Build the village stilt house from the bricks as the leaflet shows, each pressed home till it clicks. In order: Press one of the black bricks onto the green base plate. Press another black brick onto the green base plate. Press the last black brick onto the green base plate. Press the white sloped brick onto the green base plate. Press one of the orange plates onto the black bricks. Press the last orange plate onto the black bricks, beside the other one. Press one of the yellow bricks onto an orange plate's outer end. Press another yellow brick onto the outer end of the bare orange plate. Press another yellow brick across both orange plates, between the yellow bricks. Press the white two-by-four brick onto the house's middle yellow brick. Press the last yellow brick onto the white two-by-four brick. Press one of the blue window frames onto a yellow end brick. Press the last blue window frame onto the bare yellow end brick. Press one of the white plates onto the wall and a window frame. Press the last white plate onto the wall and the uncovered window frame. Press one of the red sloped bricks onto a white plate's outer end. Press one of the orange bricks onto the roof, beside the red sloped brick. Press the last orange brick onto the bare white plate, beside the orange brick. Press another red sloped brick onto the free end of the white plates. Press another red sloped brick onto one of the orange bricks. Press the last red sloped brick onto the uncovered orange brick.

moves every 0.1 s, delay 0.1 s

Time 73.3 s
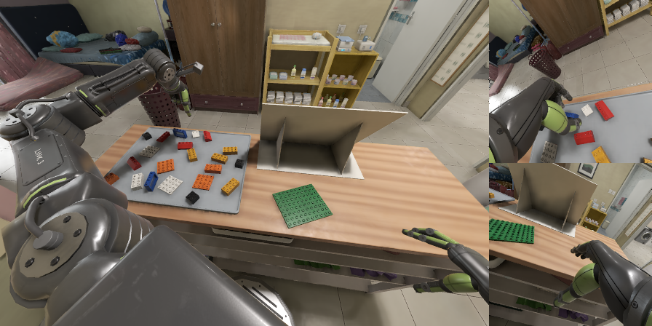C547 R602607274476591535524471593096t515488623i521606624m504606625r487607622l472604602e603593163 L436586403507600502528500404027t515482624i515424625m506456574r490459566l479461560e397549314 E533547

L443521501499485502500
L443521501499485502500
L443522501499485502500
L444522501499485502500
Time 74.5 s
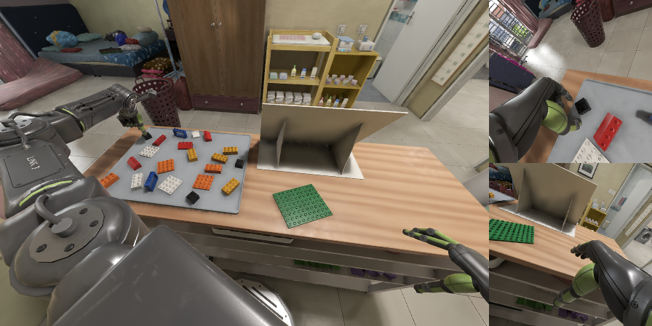C547 R602606274476591535524471593096t515488623i521606624m504606625r487607622l472604602e603593162 L381610404500600500571499429027t515482624i515424625m506456574r490459566l479461560e394551310 E533547

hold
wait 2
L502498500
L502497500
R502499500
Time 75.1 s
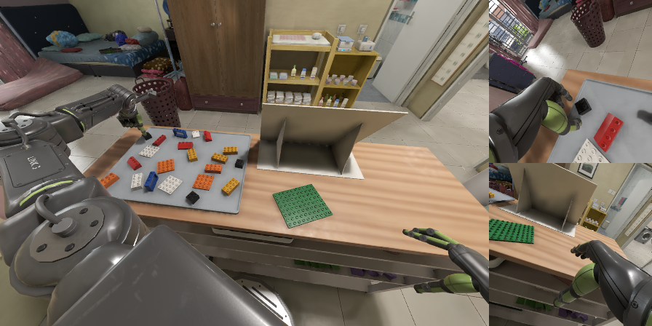C547 R602606274476591534524471593096t515488623i521606624m504606625r487607622l472604602e603593163 L381610404500600500571500429027t515482624i515424625m506456574r490459566l479461560e394551310 E533547

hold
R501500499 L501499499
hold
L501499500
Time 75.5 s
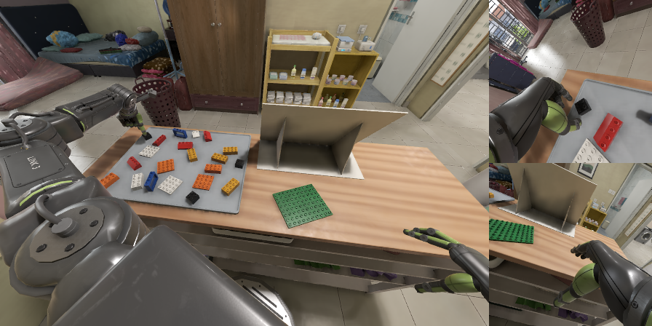C547 R602606274476591534524471593096t515488623i521606624m504606625r487607622l472604602e603593162 L381610404500600500571500429027t515482624i515424625m506456574r490459566l479461560e394551310 E533547

L503500505500502500500
L505504510500503501500
L504512508500502501500
L502518504500501500500
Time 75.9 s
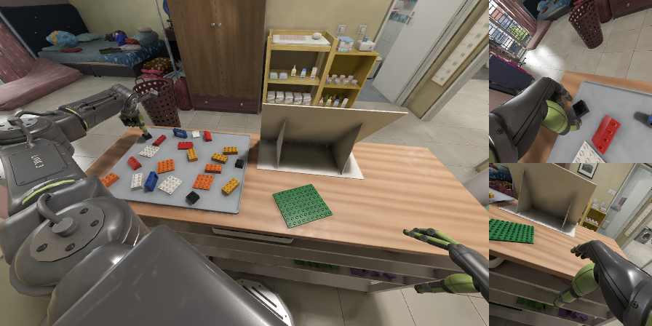C547 R602606274476591535524471593096t515488623i521606624m504606625r487607622l472604602e603593162 L382612407500600500569500427027t515482624i515424625m506456574r490459566l479461560e396552313 E533547

L500514501
L501508499
L501502499
hold
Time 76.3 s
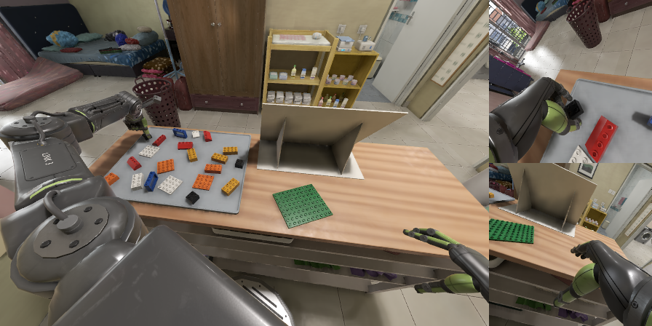C547 R602606274476591534524471593096t515488623i521606624m504606625r487607622l472604602e603593162 L382618407500600500568500427027t515482624i515424625m506456574r490459566l479461560e397553314 E533547

hold
Lt500499500i500501500
L499500500500497500500t500488500i500512500
L498501500500494500500
L499501500t500489500i500511500
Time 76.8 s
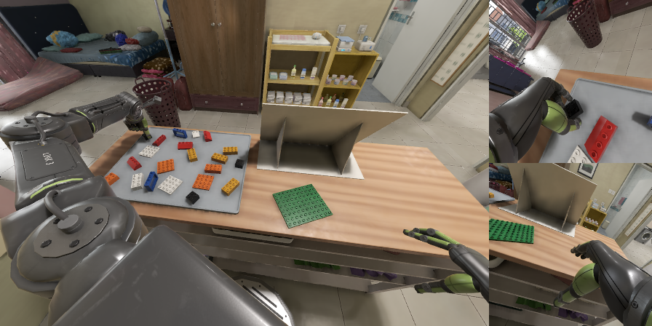C547 R602606274476591534524471593096t515488623i521606624m504606625r487607622l472604602e603593162 L382618408500600500570500429018t515476625i515430626m506456574r490459566l479461560e397553315 E533547

Lt501493498i501507498m500500499r500500499l500500499
L500500499t502481494i503518494m500500497r500500497l500500498
L500499499t503471489i504528488l500500497
L500495499t503471489i504528488m500500497r500500497
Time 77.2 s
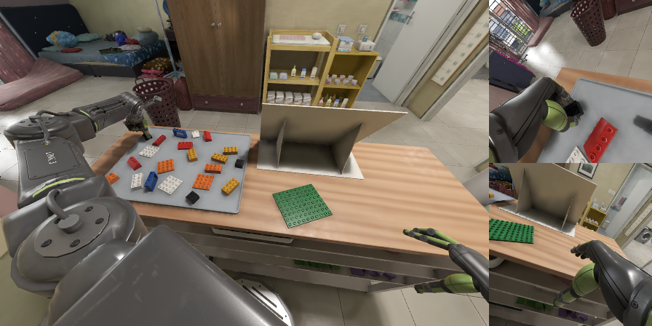C547 R602606274476591535524471593096t515488623i521606624m504606625r487607622l472604602e603593162 L381618408500600500572500431014t515474624i515433625m506456572r490460564l479461558e397553315 E533547

L501489499t503469488i506530487m500500497r500500497l501500497
L505482497i506530488m500500497r500500497
L511477494m500500497r500500497l501499498
L525479487m500500497r500500497l500500498
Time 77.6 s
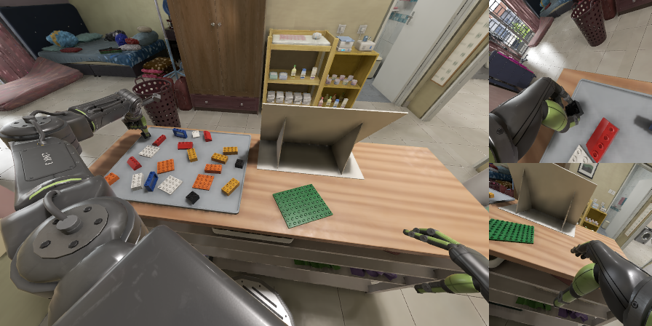C547 R602606274476591534524471593096t515488623i521606624m504606625r487607622l472604602e603593162 L383613407500600500572500431014t515474624i515434625m506456569r490460561l479461555e396552313 E533547

L539485479
L549489473500501500500m500500497r500499497l500500498
L555491470500502500500
L558493469500502500500
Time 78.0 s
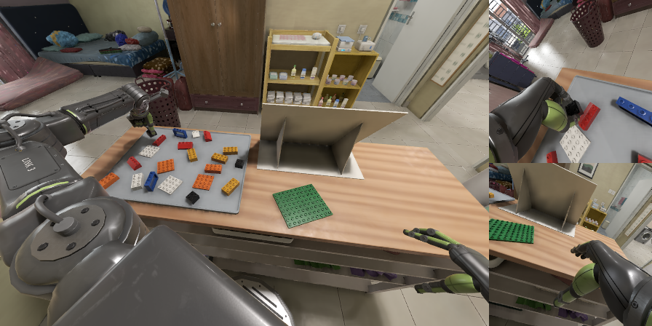C547 R602606274476591534524471593096t515488623i521606624m504606625r487607622l472604602e603593162 L400607397500600500571500430014t515473624i515433625m506456565r490459558l479460553e391551307 E533547

L558495470499502500500m500499498r499499499l500499499
L559496470499503500500
L560497470499503499500
L559497470499503499500i506531487r500498499l500499499
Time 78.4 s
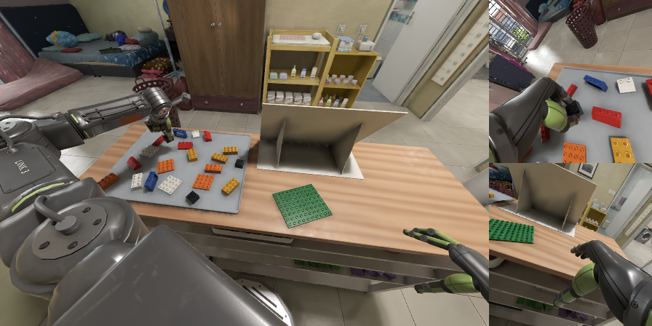C547 R602606274476591534524471593096t515488623i521606624m504606625r487607622l472604602e603593163 L425605385499600501569501427014t515473624i515433625m506455563r490458557l478459551e392551309 E533547

L560498470499503500500
L560499471499504500500
Re500500501 L560500472499504499500e525500528
L560500472499504499500
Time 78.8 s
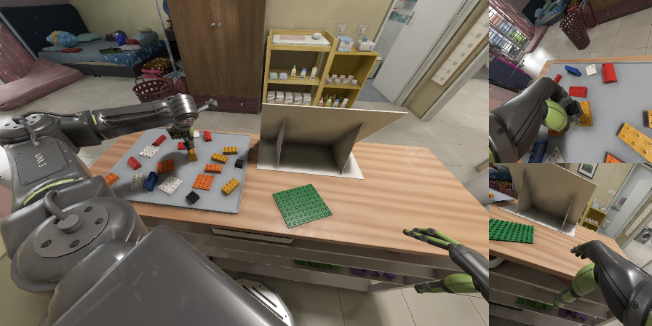C547 R602606274476591534524471593096t515488623i521606624m504606625r487607622l472604602e603593163 L450604372500600501565501424014t515473624i515433625m506455563r490457556l478458551e400552319 E533547

L559498472500504500500
L559500471499505500500
L559500472499505500500e547502531
L559501473499505500500e553494530
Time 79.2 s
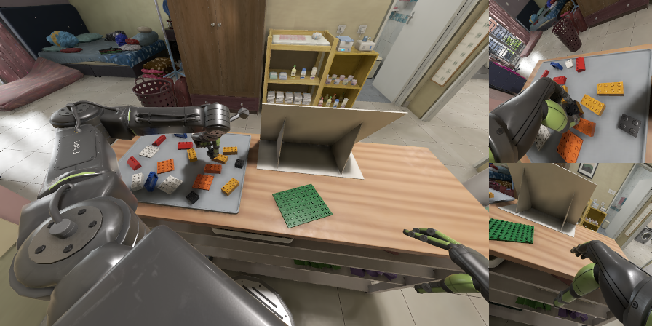C547 R602607274476591534524471593096t515488623i521606624m504606625r487607622l472604602e603593163 L476604360500600500560500420014t515473624i515433625m506455563r490457556l478458551e418553332 E533547

Re500502500 L560501473499506500500e559483526
L560501473500506500500e564473520
L559500473500506499500e566467513
L559501474499506499500e568466505
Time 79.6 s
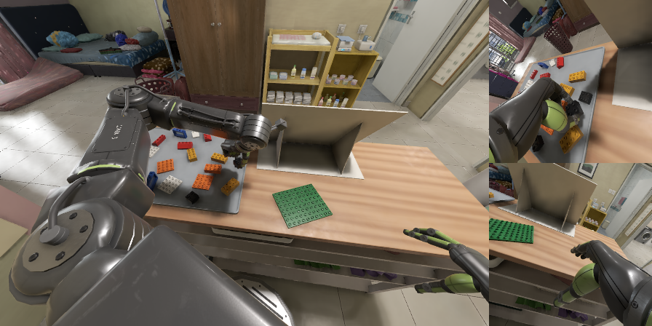C547 R602606274476591534524471593096t515488623i521606624m504606625r487607622l472604602e603592163 L501604348499600501553501415014t515473624i515433625m506455563r490457556l478458551e445542341 E533547

L559501474499507500500e570466497
L558503475500507500500e566479492
L558502475500507499500e562495489
L558504475500507499500e557506487
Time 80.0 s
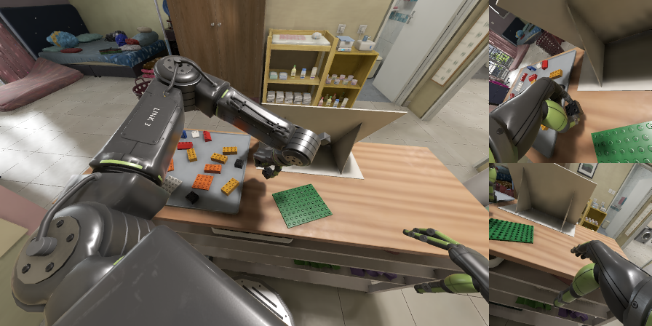C547 R602607274476591534524471593096t515488623i521606624m504606625r487607622l472604602e602593163 L527606338499600500544501410014t515473624i515433625m506455563r490457556l478458551e474533339 E533547

L557505475500507500500t502469489e555508483
L553506477500507500500e549510481
L547507480500507499500e540508481
L537510485500506499500
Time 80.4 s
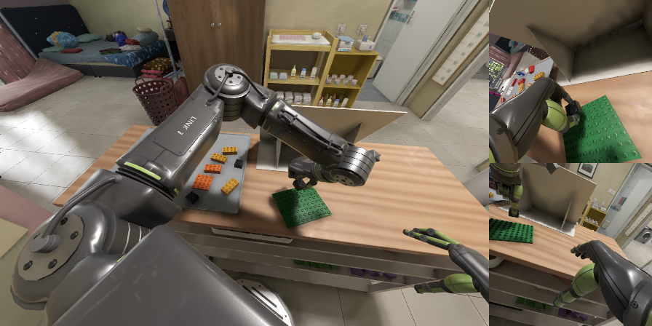C547 R602607274476591534524471593096t515488623i521606624m504606625r487607622l472604602e602593163 L552609327499600500535501406014t514474624i515434625m506455563r490457556l478458551e496537331 E533547

L525512490500504499500
L512512495t503470489i506530488
L503510499
L499505500
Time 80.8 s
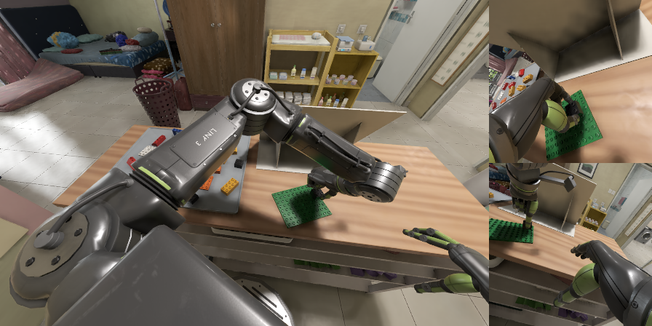C547 R601607274476591535524471593096t515488623i521606624m504606625r487607622l472604602e602593163 L561614324499600500530500405014t514474624i515434625m506455563r490457556l478458551e503541327 E533547

L498501500
hold
R499499500
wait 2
L497499500
